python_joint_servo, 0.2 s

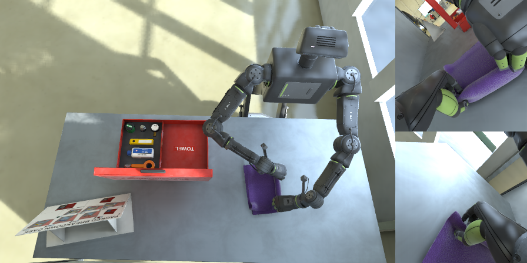R joints 57 38 -73 99 87 -59 -41, 416 -53 845, 1 1 -100, -4 100 1, 6, tips 16 34 124, 15 66 126, 7 43 74, -10 40 66, -21 39 60. L joints 74 2 -88 38 113 -58 -64, 575 -49 843, 0 0 -100, -4 100 0, 3, tips 16 -30 123, 18 -52 122, 7 -44 72, -10 -41 63, -21 -39 57. Torso joints 433. Base. Camera 812 -476 2278, -40 0 -92, -3 100 2
right.servo_j([0.987, 0.656, -1.278, 1.735, 1.514, -1.030, -0.713])
right.gripper.move(0.006)
right.move_thumb(0.016, 0.034, 0.124)
right.move_index(0.015, 0.066, 0.126)
right.move_middle(0.007, 0.043, 0.074)
right.move_ring(-0.010, 0.040, 0.066)
right.move_little(-0.021, 0.039, 0.060)
left.servo_j([1.290, 0.042, -1.544, 0.669, 1.974, -1.005, -1.124])
left.gripper.move(0.003)
left.move_thumb(0.016, -0.030, 0.123)
left.move_index(0.018, -0.052, 0.122)
left.move_middle(0.007, -0.044, 0.072)
left.move_ring(-0.010, -0.041, 0.063)
left.move_little(-0.021, -0.039, 0.057)
torso.move(0.433)
base.move(0.000, 0.000, 0.000)

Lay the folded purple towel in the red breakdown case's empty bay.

right.servo_j([1.020, 0.697, -1.245, 1.790, 1.553, -1.074, -0.690])
right.gripper.move(0.000)
right.move_thumb(0.017, 0.049, 0.118)
right.move_index(0.019, 0.043, 0.118)
right.move_middle(0.007, 0.043, 0.072)
right.move_ring(-0.010, 0.040, 0.064)
right.move_little(-0.021, 0.039, 0.058)
left.servo_j([1.340, 0.056, -1.541, 0.744, 1.950, -1.022, -1.037])
left.gripper.move(0.000)
left.move_thumb(0.018, -0.058, 0.111)
left.move_index(0.022, -0.029, 0.110)
left.move_middle(0.007, -0.044, 0.069)
left.move_ring(-0.010, -0.041, 0.061)
left.move_little(-0.020, -0.040, 0.055)
